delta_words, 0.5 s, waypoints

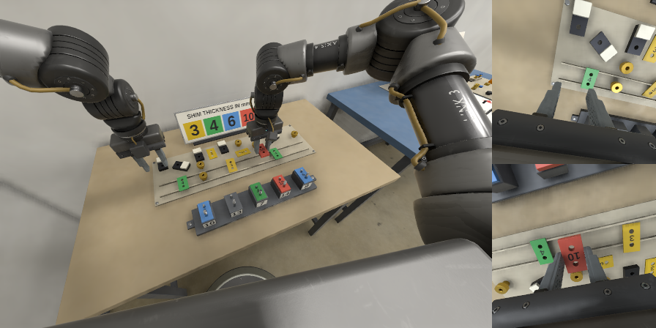R 59 435 433, 0 100 1, -93 0 -38, 33. L -273 383 314, 0 100 0, 92 0 39, 42. Base. Head -10 50. Camera 1363, 0 77 64, 100 0 0

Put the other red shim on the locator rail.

R left 84 up 43 near 168 tipaway 0 close 9 L right 0 B500500500 E499500
